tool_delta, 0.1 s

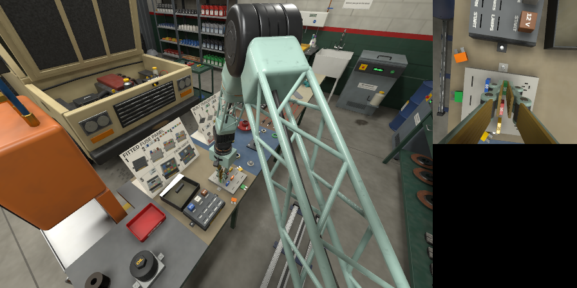R 33 822 614, 0 100 1, -81 0 59, 8. Camera 871, 0 67 75, 100 0 0

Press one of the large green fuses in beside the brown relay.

R500500500500500500492
